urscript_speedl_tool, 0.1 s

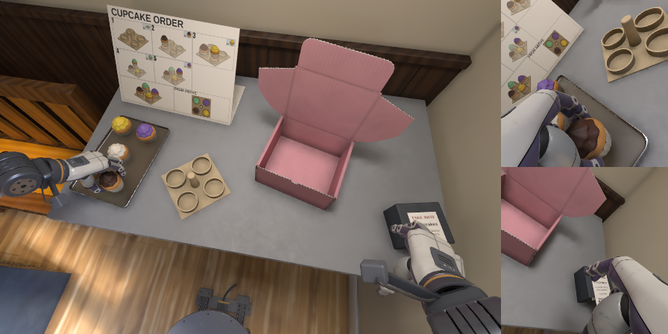R 259 473 53, 0 100 0, 49 0 87, 96, tips 15 -12 123, 23 106 124, 6 106 125, -10 40 66, -21 39 60. L -400 652 285, 0 100 0, -64 0 -77, 48, tips 16 -15 124, 24 -78 125, 7 -77 126, -10 -41 59, -21 -40 54. Base. Camera 710, 0 89 45, 100 0 0

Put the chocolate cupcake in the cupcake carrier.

speedl(in_tool([0.000, 0.000, 0.000, 0.00, 0.00, 0.00]), a=5) # right
rq_move(0) # right
set_thumb([0.000, 0.000, 0.000]) # right
set_index([0.000, 0.000, 0.000]) # right
set_middle([0.000, 0.000, 0.000]) # right
set_ring([0.000, 0.000, 0.000]) # right
set_little([0.000, 0.000, 0.000]) # right
speedl(in_tool([0.046, -0.054, -0.181, 0.00, 0.00, 0.00]), a=5) # left
rq_move(169) # left
set_thumb([0.005, -0.016, -0.006]) # left
set_index([0.000, 0.000, 0.000]) # left
set_middle([0.000, 0.000, 0.000]) # left
set_ring([0.000, 0.000, 0.000]) # left
set_little([-0.004, -0.011, -0.014]) # left
set_base([0.000, 0.000, 0.00])
